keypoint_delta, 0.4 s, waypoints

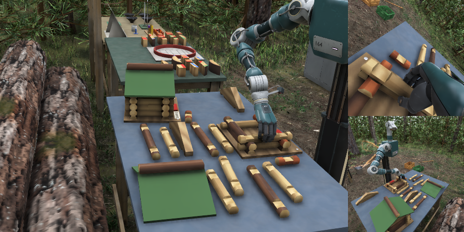R 412 726 1459, -1 100 0, 27 0 -96, 28, tips 14 26 124, 21 68 125, 4 68 125, -12 68 122, -28 65 109. Base. Camera 789, 2 41 91, 100 -4 0

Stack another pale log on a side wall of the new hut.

R501504500502499487495499513t500502500i500499500m500500500l500500500 B500500500
